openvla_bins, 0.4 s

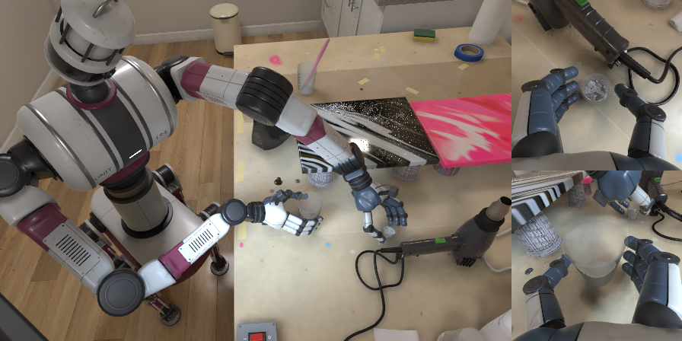R 154 114 969, 94 0 34, 23 73 -64, 80, tips 0 -49 145, 23 49 147, 0 49 147, -23 49 147. L 370 162 922, 54 83 15, -73 55 -41, 55, tips 0 37 145, 23 -35 146, 0 -36 146, -23 -36 146. Camera 861, -6 -65 -76

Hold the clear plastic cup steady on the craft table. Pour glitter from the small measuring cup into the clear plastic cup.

128 128 128 128 128 128 120 128 139 128 128 118 128 128 118 128 128 118 128 128 128 128 128 128 128 77 128 122 128 128 134 128 128 133 128 128 133 128
